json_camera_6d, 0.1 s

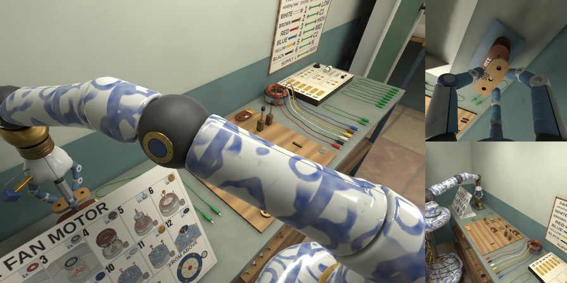R -352 132 582, 0 77 64, -73 -44 53, 43, tips 0 -33 147, 24 15 146, -23 13 145. Base. Camera 632, 0 -76 -65
{"arm": {"position": [-0.352, 0.132, 0.582], "rotation": [-0.688, 0.464, -0.558, -0.726, -0.444, 0.525], "gripper": 0.043, "thumb": [0.000, -0.033, 0.147], "index": [0.024, 0.015, 0.146], "middle": [-0.023, 0.013, 0.145]}, "base": [0.000, 0.000, 0.000]}

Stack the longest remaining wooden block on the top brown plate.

{"arm": {"position": [-0.352, 0.136, 0.585], "rotation": [-0.688, 0.463, -0.558, -0.726, -0.445, 0.525], "gripper": 0.028, "thumb": [0.000, -0.020, 0.143], "index": [0.019, 0.004, 0.143], "middle": [-0.024, 0.007, 0.145]}, "base": [0.000, 0.000, 0.000]}
